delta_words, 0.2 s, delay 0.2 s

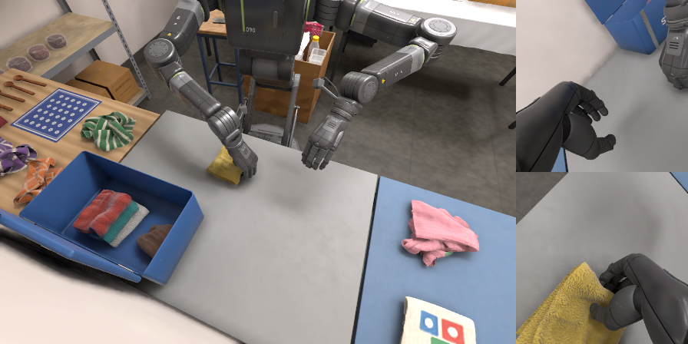R -62 712 487, -31 94 15, 85 34 -39, 24, tips 15 29 123, 21 67 125, 4 68 125, -12 67 122, -28 69 109. L 155 571 420, -14 98 -16, 62 21 76, 30, tips 15 -24 124, 21 -70 125, 4 -69 125, -13 -70 122, -28 -72 109. Base. Camera 1514, 0 84 54, 100 0 0

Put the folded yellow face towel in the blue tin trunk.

R left 3 up 1 away 1 tipaway 3 tipleft 6 close 20t501516496i500492498m500496499r500497500l500496500 L right 0 open 1t500500500i500499500m500500500r500500500l500500500 B500500500
